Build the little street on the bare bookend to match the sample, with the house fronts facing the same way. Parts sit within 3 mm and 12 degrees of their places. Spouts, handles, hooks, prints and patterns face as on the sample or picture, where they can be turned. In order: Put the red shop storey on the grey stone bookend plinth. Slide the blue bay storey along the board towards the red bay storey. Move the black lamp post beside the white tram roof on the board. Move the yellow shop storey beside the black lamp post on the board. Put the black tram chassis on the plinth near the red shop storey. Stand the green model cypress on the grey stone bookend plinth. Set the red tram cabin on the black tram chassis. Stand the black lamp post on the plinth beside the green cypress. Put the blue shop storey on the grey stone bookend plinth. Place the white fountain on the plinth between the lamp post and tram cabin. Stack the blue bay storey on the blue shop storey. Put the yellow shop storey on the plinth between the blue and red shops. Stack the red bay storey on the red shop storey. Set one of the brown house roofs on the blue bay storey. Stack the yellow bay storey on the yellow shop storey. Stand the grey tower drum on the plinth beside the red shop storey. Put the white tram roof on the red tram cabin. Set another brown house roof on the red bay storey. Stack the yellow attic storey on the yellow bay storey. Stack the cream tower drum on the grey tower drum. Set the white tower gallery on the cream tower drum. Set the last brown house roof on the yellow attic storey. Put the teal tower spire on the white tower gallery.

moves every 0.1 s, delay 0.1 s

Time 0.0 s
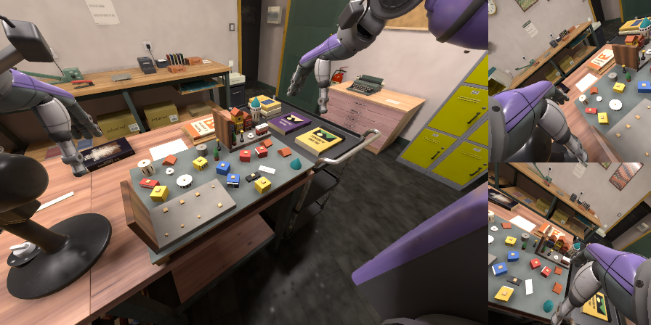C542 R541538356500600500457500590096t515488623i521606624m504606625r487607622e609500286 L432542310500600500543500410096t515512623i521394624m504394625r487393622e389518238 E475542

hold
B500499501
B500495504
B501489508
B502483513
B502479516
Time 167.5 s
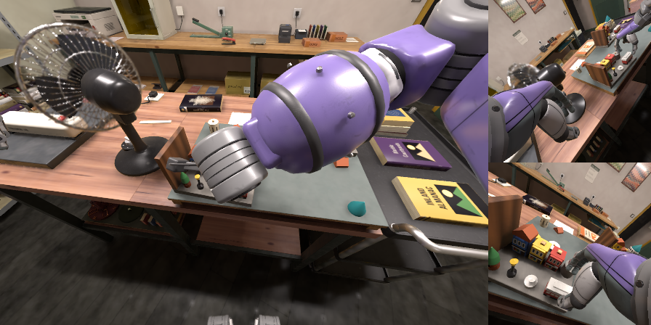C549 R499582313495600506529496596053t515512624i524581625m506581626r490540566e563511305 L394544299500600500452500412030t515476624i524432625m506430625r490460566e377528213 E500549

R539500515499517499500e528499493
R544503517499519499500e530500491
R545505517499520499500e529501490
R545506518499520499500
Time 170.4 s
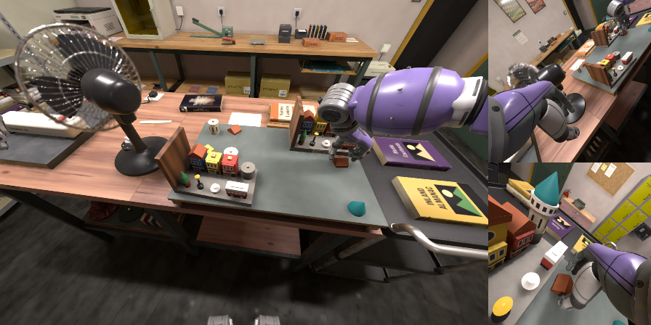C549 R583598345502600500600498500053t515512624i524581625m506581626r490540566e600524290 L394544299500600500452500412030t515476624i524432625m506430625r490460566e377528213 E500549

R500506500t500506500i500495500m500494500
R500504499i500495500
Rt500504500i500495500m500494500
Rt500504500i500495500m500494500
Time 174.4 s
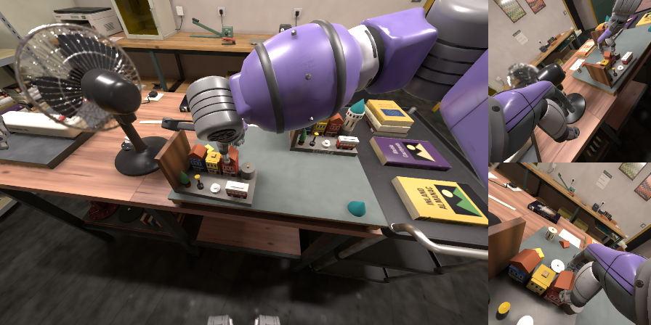C549 R492578331497600503517498598033t516521624i524570626m507570625r490543556e562510305 L394544299500600500452500412030t515476624i524432625m506430625r490460566e377528213 E500549

R500505501
R500506500
R500509500
R500511500
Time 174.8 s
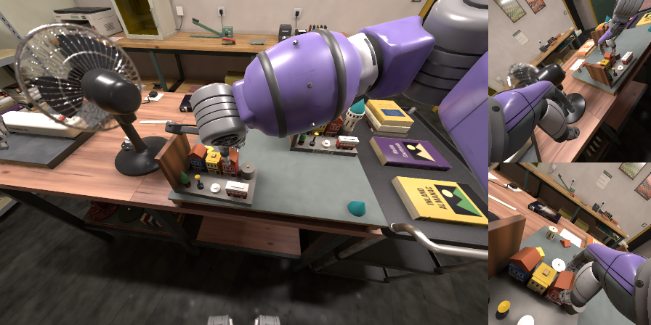C549 R492580331497600503517498598033t516521624i524570626m507570625r490543556e562511305 L394544299500600500452500412030t515476624i524432625m506430625r490460566e377528213 E500549

R500510500
hold
hold
R500504500t502528492i498486496m499486495
R500501500t501510498i499495499m499495499
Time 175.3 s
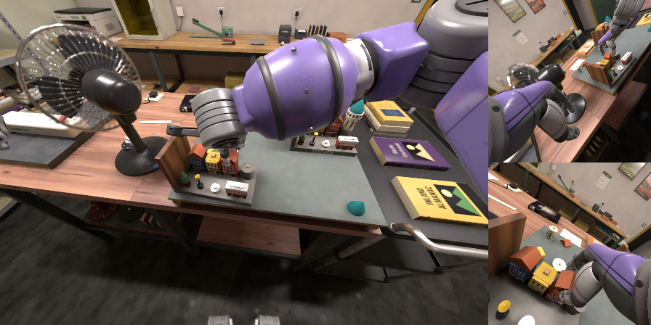C549 R492581332496600504517497598033t516521624i524570625m507569625r490543556e562512306 L394545299500600500452500412030t515476624i524432625m506430625r490460566e377528214 E500549

R500501500t500499500i500501500m500501500
R500501500t500499500i500501500
Rt500499500i500502500m500502500
R500500500t500499500i500502500m500502500
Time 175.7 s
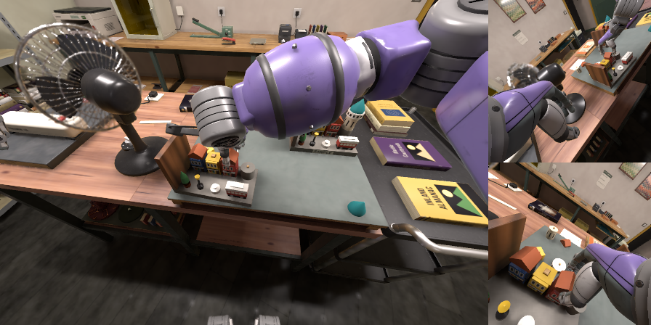C549 R492581331497600503518498598038t515518624i524572626m507572625r490543556e562512305 L394544299500600500452500412030t515476624i524432625m506430625r490460566e377528213 E500549

R500499500t500496500i500505500m500505500r500499502
R500498500t500494500i500507500m500507500r500499505
R500495500t500496500r500499505
R500491500t500499500i500502500m499502500r500499506e500491498
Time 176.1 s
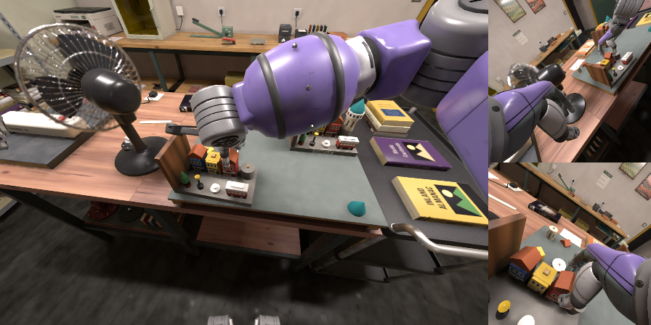C549 R492580331497600503517498598050t515513624i524579626m507578625r490541560e562512305 L394544299500600500452500412030t515476624i524432625m506430625r490460566e377528213 E500549

R500485500t500501500m499501500r500499505
R500482500r500499504
R497482503500497500500
R494485506500493499500r500500501
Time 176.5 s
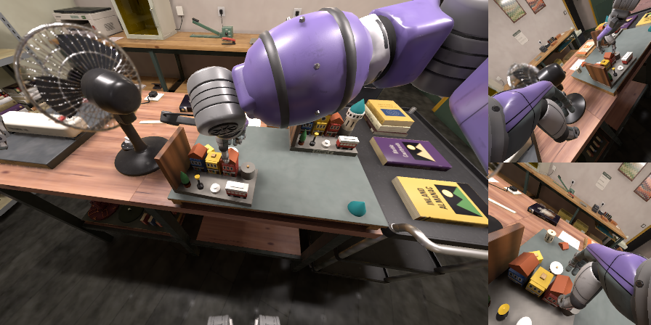C549 R492574331497600503517498598050t515514624i524579626m506579625r490540565e562508304 L394544299500600500452500412030t515476624i524432625m506430625r490460566e377528213 E500549

R491488510500488499500r500500501
R488491512500485500500
R487495514499484500500
R487498514499484499500
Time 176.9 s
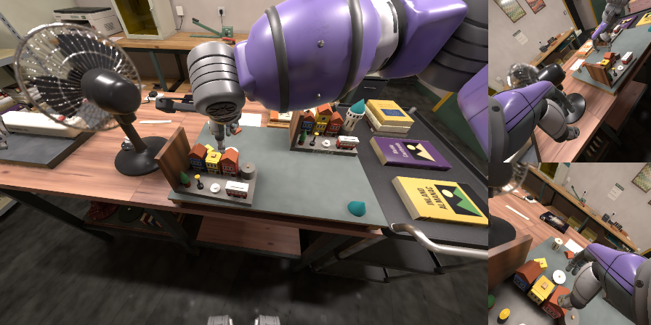C549 R487569335497600502499498600050t515514624i524579626m506579625r490540566e563506304 L394544299500600500452500412030t515476624i524432625m506430625r490460566e377528213 E500549

R487501513500483499500e499503501
R486503513500483500500e499504501
R486506514500483500500e498507502
R486508514500483500500
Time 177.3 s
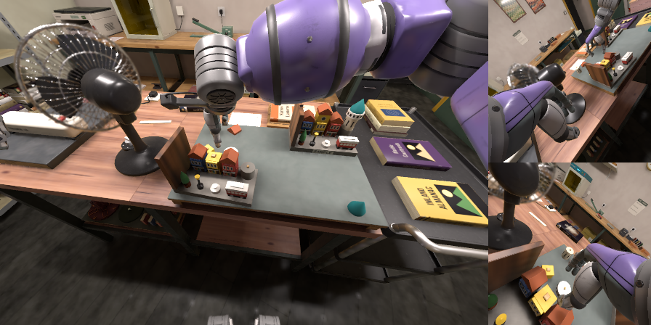C549 R482570341498600501476499597050t515514624i524579626m506579625r490540566e563508304 L394544299500600500452500412030t515476624i524432625m506430625r490460566e377528213 E500549

R487512513500483500500
R486513514500483500500
R486516514500483500500
R486518513500483500500
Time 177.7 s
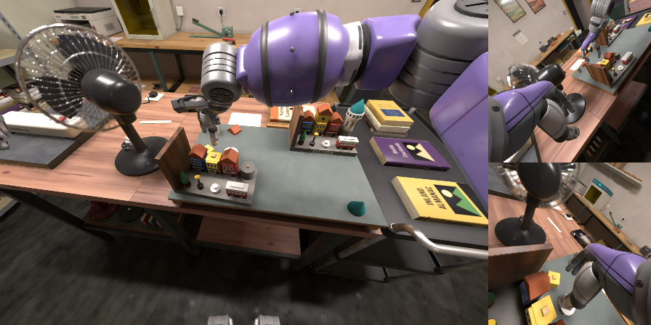C549 R476575347499600500453499588050t515514624i524579626m506579625r490540566e561513306 L394545299500600500452500412030t515476624i524432625m506430625r490460566e377528213 E500549

R486521513501483499500
R486524513501484499500
R489524511500487500500e488516503
R492522508500491500500
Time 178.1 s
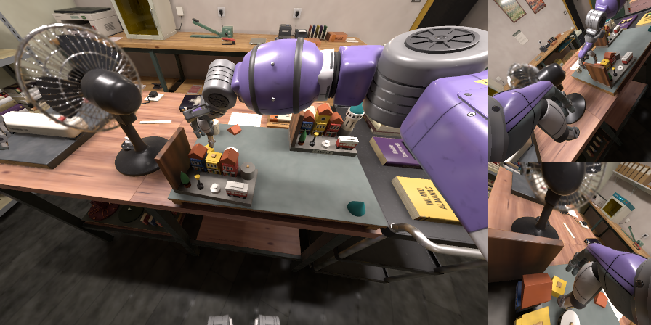C549 R471584352500600500434500575050t515514624i524579626m506579625r490540566e557521307 L394545299500600500452500412030t515476624i524432625m506430625r490460566e377528213 E500549

R497516504501495500500
R499513501
hold
hold
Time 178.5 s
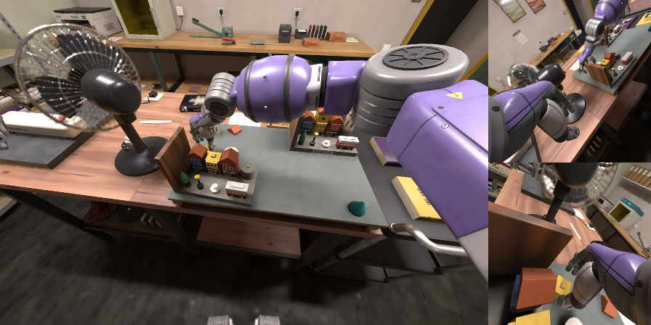C549 R469590354500600501429500570050t515514624i524579626m506579625r490540566e554525308 L394544299500600500452500412030t515476624i524432625m506430625r490460566e377528213 E500549

hold
R500504500
R500509500499500500500
R500514500
R499516500
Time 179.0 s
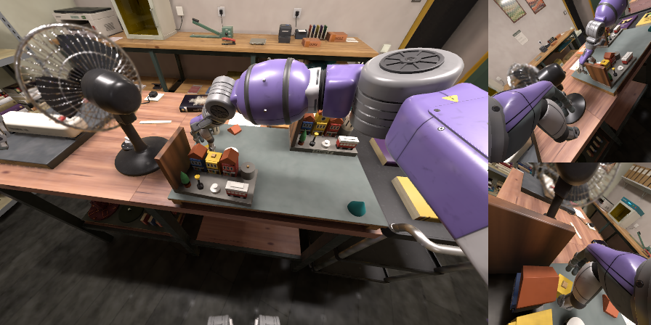C549 R469593354500600500429500571050t515514624i524579626m506579625r490540566e554528308 L394544299500600500452500412030t515476624i524432625m506430625r490460566e377528213 E500549

R500514500
R500511500t500503500i500497500m500497500
R500506500t500505500i500495500m500495500
R500504500i500495500m500495500
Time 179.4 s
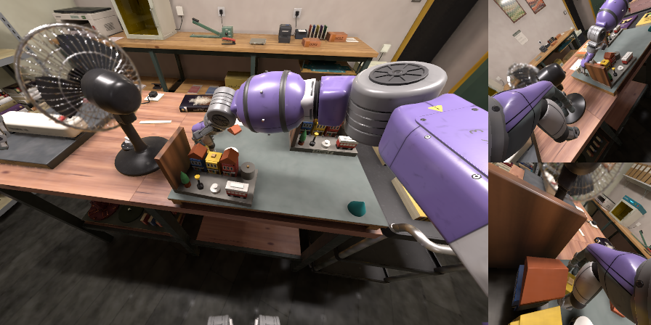C549 R469598354500600500429500571047t515516624i524577626m506578625r490540566e553530308 L394544299500600500452500412030t515476624i524432625m506430625r490460566e377528213 E500549

Rt500504500i500494500m500495500
Rt500504500i500494500m500495500
Ri500494500m500495500
R500499500500499500500t499503500i500494500m500495500
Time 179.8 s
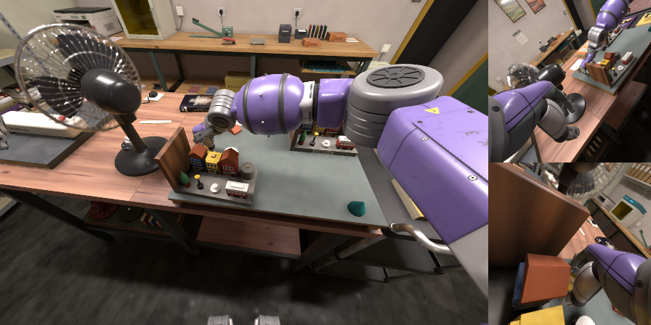C549 R469599354500600500429500571035t515521624i524570626m506571625r490540566e553531308 L394544299500600500452500412030t515476624i524432625m506430625r490460566e377528213 E500549

R503496500500496500500t500499500i500499500m500495500
R507492500500492500500t500507499i499496499m500497499
R511488499500487500500t502522495i499490497m500492497r500500497
R513486499500482500500t503535488i498483494m500486493
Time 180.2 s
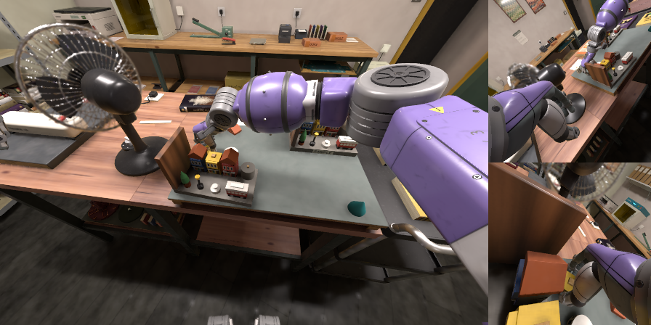C549 R470597354500600500425500567033t515519624i524568626m506568626r490540566e555530308 L394544299500600500452500412030t515476624i524432625m506430625r490460566e377528213 E500549

R514487499500480500500t504537487i498481494m499484493r500500497
R513488499500480500500t504537486i497480493m499482492r500500497
R512488498500480500500m499483493r500500497e510503498
R512487497500480500500r500500497e507502499
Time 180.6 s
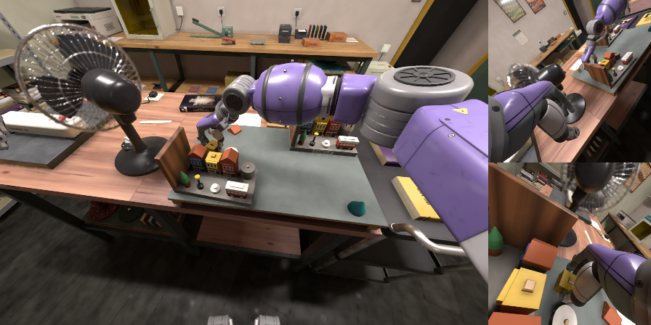C549 R476591353500600500409500541030t515523624i524567625m506568625r490540562e562531307 L394544299500600500452500412030t515476624i524432625m506430625r490460566e377528213 E500549

R511487497500480500500r500500497
R510489497500480500500
R509488497500479500500r500501498
R508488496500480500500
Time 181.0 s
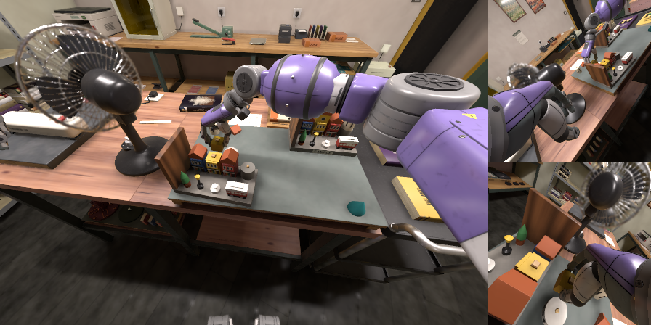C549 R480587352500600500402500518029t515523624i523567625m506568625r490540558e564533307 L394545299500600500452500412030t515476624i524432625m506430625r490460566e377528213 E500549

R507487495500480500500
R506487495500480499500r500501499
R505487494500480499500
R504487494500479500500
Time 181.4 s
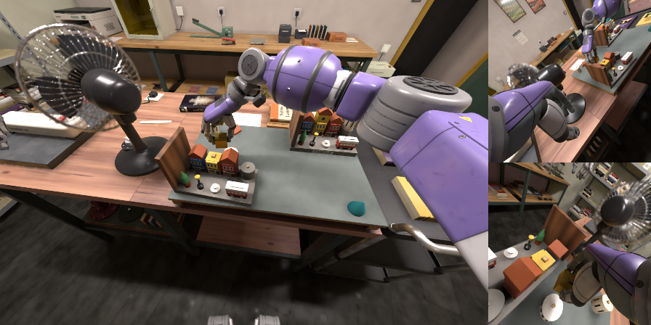C549 R483581350500600500401500489029t515523624i523567625m506568625r490541557e561533307 L394545299500600500452500412030t515476624i524432625m506430625r490460566e377528213 E500549

R503488494500480500500r499501499e486493502
R502488493499480500500
R502488493500480499500
R501489492500480499500
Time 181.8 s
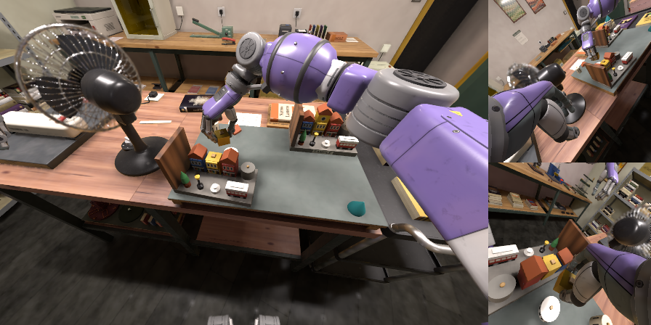C549 R485576347499600500410499457029t515523624i523567625m506568625r489543556e554531308 L394545299500600500452500412030t515476624i524432625m506430625r490460566e377528213 E500549

R500490492500480500500
R499492491500480500500
R498493491500480500500
R497495490500481499500
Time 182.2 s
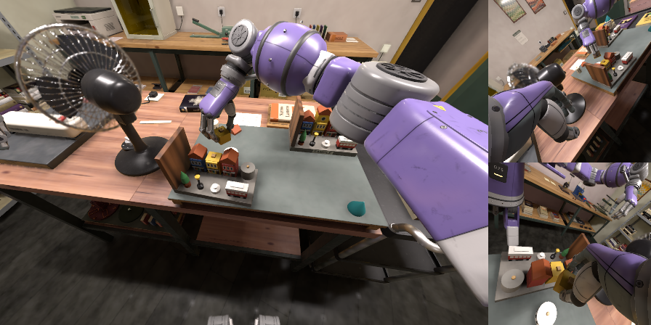C549 R485572344499600500425500434029t515523624i523567625m506568625r489543556e547529308 L394545299500600500452500412030t515476624i524432625m506430625r490460566e377528213 E500549

R497497489500480499500
R496499490500480499500e478492497
R495500489500480500500e479490498
R494502489500481500500e480494497
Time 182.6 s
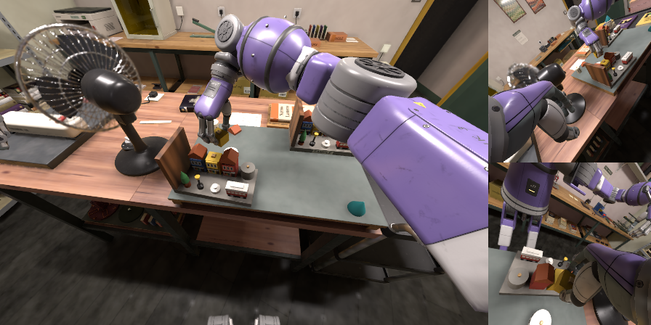C549 R484571340500600500444500417029t515523624i523567625m506568625r489543556e540527307 L394545299500600500452500412030t515476624i524432625m506430625r490460566e377528213 E500549

R493505488499480500500
R493506488500480499500
R493508489500484499500
R495508492500489500500
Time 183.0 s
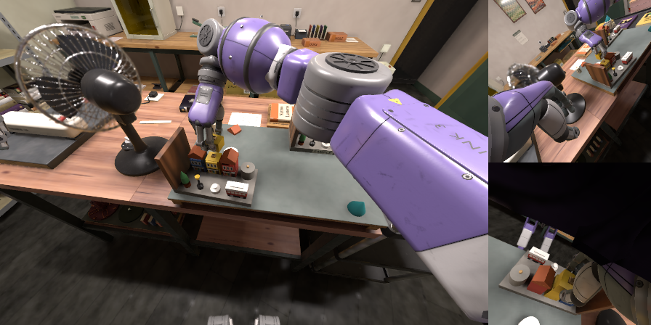C549 R481572335500600500469500405029t515523624i523567625m506568625r489543556e531526305 L394544299500600500452500412030t515476624i524432625m506430625r490460566e377528213 E500549

R497509496500494500500
R500507499
R500505500
hold
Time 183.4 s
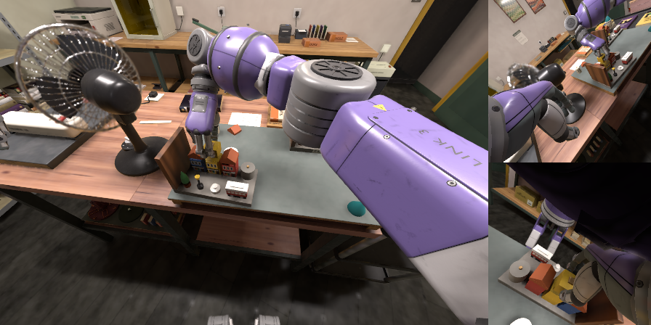C549 R480576333500600500480500402029t515523624i523567625m506568625r489543556e528528305 L394544299500600500452500412030t515476624i524432625m506430625r490460566e377528213 E500549

hold
hold
R500501500
R500502499500501499500
R500503499
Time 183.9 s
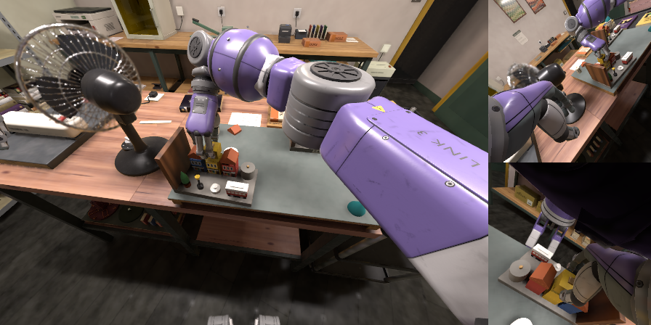C549 R480576333501600500479500402029t515523624i523567625m506568625r489543556e528529305 L394544299500600500452500412030t515476624i524432625m506430625r490460566e377528213 E500549

R500503499
R500505500
R500506500
R500509500
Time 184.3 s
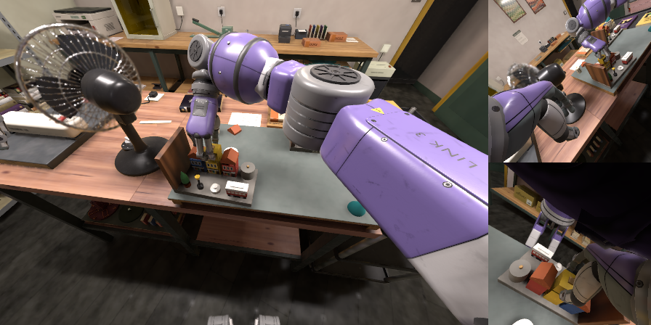C549 R480578333501600500479500402029t515523624i523567625m506568625r489543556e529529305 L394544299500600500452500412030t515476624i524432625m506430625r490460566e377528213 E500549

R500512500
R500512500
hold
hold
R500505501t503529491i499485495m499487495 Lt500503500i500497500m500498500
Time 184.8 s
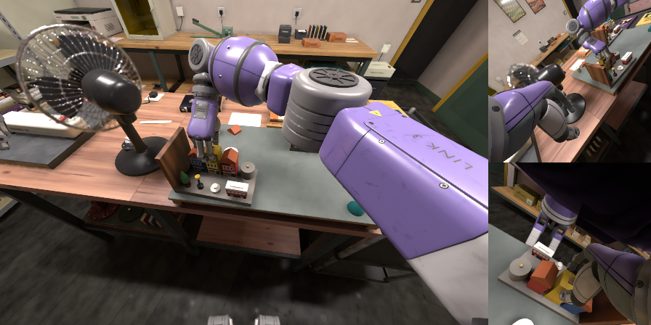C549 R480579333501600500479501402029t515522624i523567625m506567624r489543556e529530305 L394545299500600500452500412030t515476624i524432625m506430625r490460566e377528214 E500549

R500501501t501510498i500495499m500495499 Lt500508500i500491500m500492500
R500500501t500499500i499500500m501500500 Lt500511500i500488500m500489500
Rt500499500i499501500m500501500 L501499501500499500500
Rt500498500i500501500m500501500 L505497503
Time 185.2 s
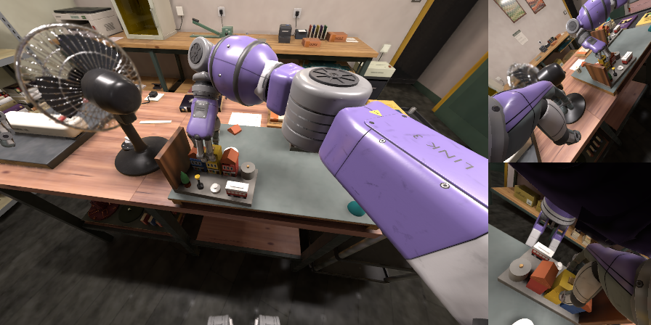C549 R480579333501600500479500402033t515520624i523568625m507569625r489543556e529530305 L394544299500600500452500412048t515484624i524421625m506421626r490460566e377528213 E500549

R500500500t500498500i500502500m500502500 L511496506500498500500
R500499500t500495500i500506500m500505500r500499502 L521494512500496500500
R500498500t500495500i500508500m500508500r500499505 L530493518500494500500
R500495500t500497500m500506500r501497506 L538492523500494500500
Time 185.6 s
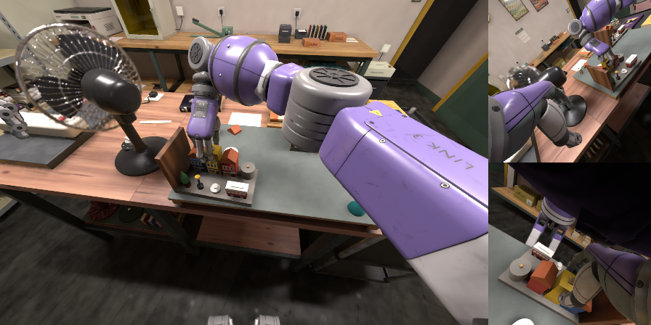C549 R480579333501600500479500402041t515517624i523573626m506573625r489542557e529530305 L400543303500600500456500410053t515487624i524419625m506419626r490460566e377527216 E500549

R500492500t500500501r501498506 L540492525501493500500
R500489500t500501500r500499505 L540492526501493500500
R501487500t500501500 L539493527500492500500
R505488499500502500500 L537494529500492500500
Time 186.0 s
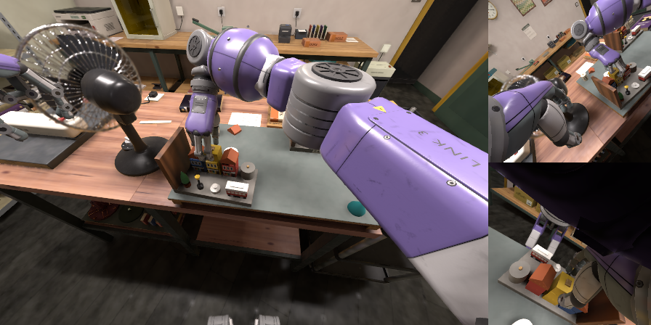C549 R480575333501600500479500402046t515516624i523578626m507577625r490540565e529528305 L416539313500600500465500406053t515487624i524419625m506419626r490460566e376525230 E500549

R511490498500506500500r500500501e525492506 L537496530500492500500
R521492496500512500500 L536498531500493499500e511493547
R530494493500516500500 L536501532501493499500e513493543
R535497491500518500500 L534506532501492500500e516494542
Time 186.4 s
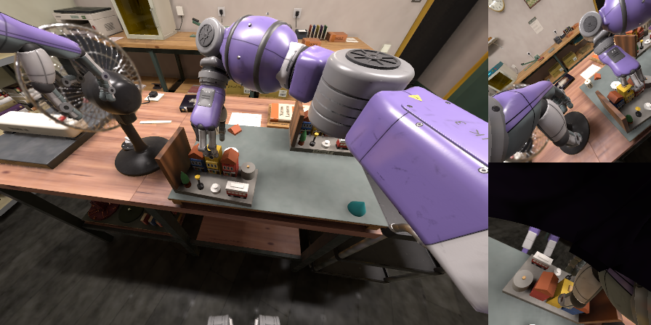C549 R486571332502600500468501405046t515516624i523578626m507577625r490540566e539525307 L431538326500600500475500403053t515487624i524419625m506419626r490460566e379523250 E500549

R536497490499519500500 L533511533500492500500e518496541
R536499490499519501500 L530517534500493500500
R536500490499520501500 L529523536501493500500
R536501491499519500500 L528528536501493500500
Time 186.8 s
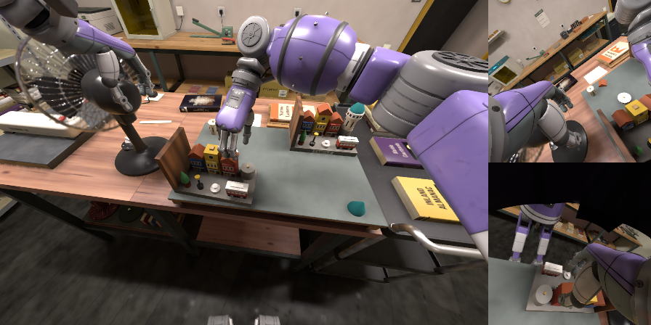C549 R502570327501600500441501419046t515516624i523578626m507577625r490540566e570527305 L446544341500600500487500401053t515487624i524419625m506419626r490460566e388522271 E500549

R536501491499519500500 L528531538501492500500
R535501491500519500500e548499479 L527534538501492500500
R536502491500519500500e547498475 L526537539500492500500
R537501491500519500500e545499472 L524537541500493500500
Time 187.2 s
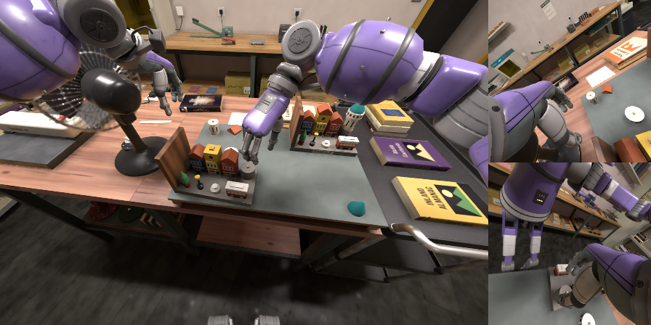C549 R515570324501600500423501436046t515516624i523578626m507577625r490540566e585527299 L456556355500600500497500400053t515487624i524419625m506419626r490460566e396524282 E500549

R536501491499519501500e541501470 L523535541501493500500
R535502491499520501500e539501468 L522537542501492500500
R536501491500520500500 L521535543501492500500
R535500491500519500500 L518531541501493500500
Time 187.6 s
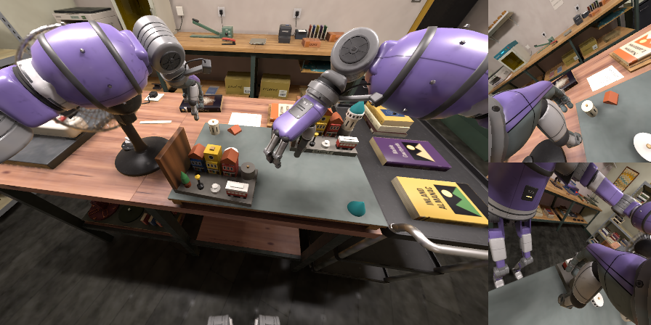C549 R530571320500600499408500460046t515516624i523578626m507577625r490540566e603527287 L465571372500600500508500400053t515487624i524419625m506419626r490460566e411530294 E500549

R535498491500518500500 L515527537501494500500
R536499491500519500500 L510524529501495500500
R536498491500519500500 L506520518
R535495491500519500500 L501516509501499500500e509504503
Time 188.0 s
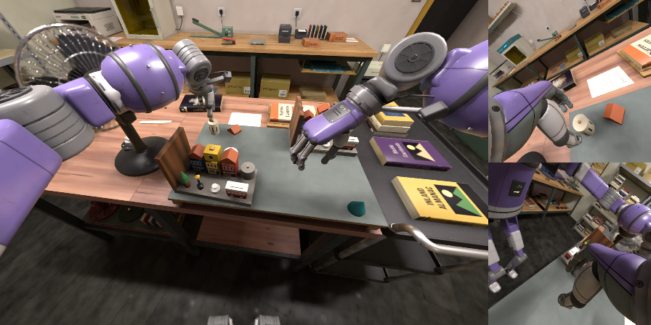C549 R544571317500600500401500486046t515516624i523578626m507577625r490540566e616527272 L471581386500600500516500401053t515487624i524419625m506419626r490460566e426535302 E500549

R535494490500519500500 L500512503
R536492491500519500500
R537492491499519500500
R536490491499519500500 L500500500
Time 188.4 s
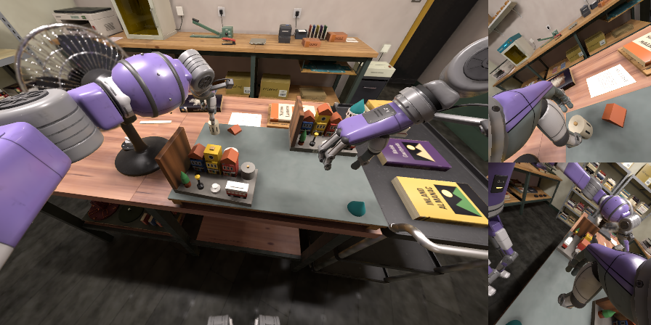C549 R561568312500600500401500516046t515516624i523578626m507577625r490540566e625527251 L471585387500600500516500401053t515487624i524419625m506419626r490460566e429537303 E500549

R535489491500519500500
R536486491500519499500
R536485491500519499500
R536483491500519500500
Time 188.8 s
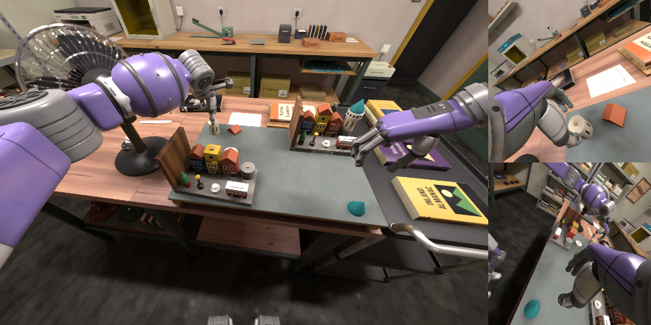C549 R576562309500600500410500543046t515516624i523578626m507577625r490540566e628527235 L471586387500600501516501401053t515487624i524419625m506419626r490460566e429537303 E500549

R535483491500519500500
R535482491500519500500e501505473
R536481491500519500500
R536481491500519500500
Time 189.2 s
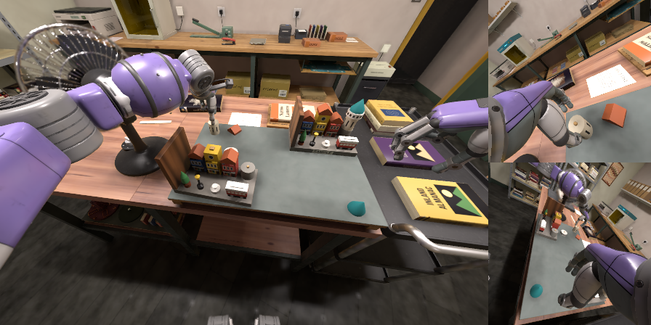C549 R591555305499600500425499566046t515516624i523578626m507577625r490540566e628528223 L471586387500600501516500401053t515487624i524419625m506419626r490460566e429537303 E500549

R536482491499519499500
R535482491500519499500
R533484492500518499500
R525487493500514500500
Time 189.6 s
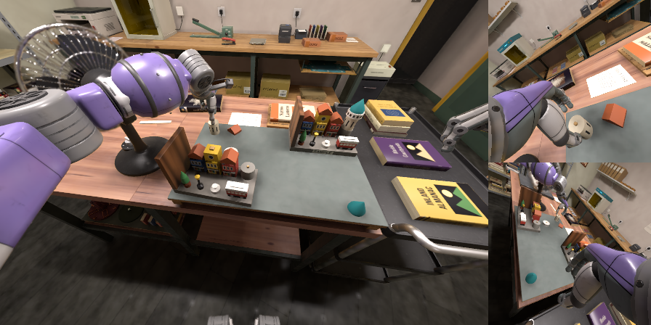C549 R603548302500600500442500582046t515516624i523578626m507577625r490540566e628529218 L471585387500600501516501401053t515487624i524419625m506419626r490460566e429537303 E500549

R516490496500509500500
R507495498
R502498500
hold
